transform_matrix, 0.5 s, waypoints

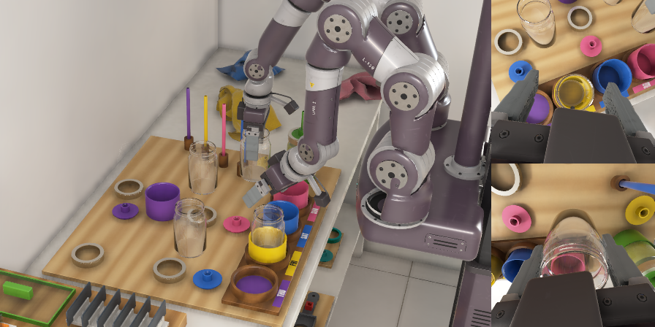R 438 -154 167, 1 0 -100, 10 -99 0, 75. L 343 92 211, 53 -30 -79, -51 -86 -2, 88. Base. Camera -24 1515 1211, 24 -81 -53, -96 -29 2
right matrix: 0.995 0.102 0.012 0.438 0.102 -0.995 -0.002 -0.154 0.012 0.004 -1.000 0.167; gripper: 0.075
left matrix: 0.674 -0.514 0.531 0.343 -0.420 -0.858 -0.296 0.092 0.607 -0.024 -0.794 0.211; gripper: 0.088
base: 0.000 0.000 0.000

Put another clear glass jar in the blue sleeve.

right matrix: 0.941 0.337 0.007 0.378 0.337 -0.942 0.002 -0.078 0.007 0.001 -1.000 0.204; gripper: 0.066
left matrix: 0.948 -0.193 0.253 0.413 -0.195 -0.981 -0.017 0.160 0.251 -0.033 -0.967 0.165; gripper: 0.046
